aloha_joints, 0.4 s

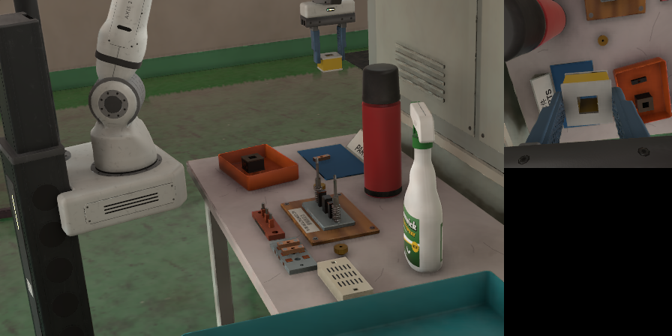R joints 28 12 99 0 69 -103, 485 -224 1110, 0 0 -100, -97 24 0, 44. Torso joints 481. Camera -471 -1783 1553, 40 84 -36, 89 -46 -8
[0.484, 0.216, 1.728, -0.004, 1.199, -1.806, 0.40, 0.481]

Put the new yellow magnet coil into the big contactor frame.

[0.694, 0.200, 1.735, -0.007, 1.208, -2.028, 0.31, 0.481]
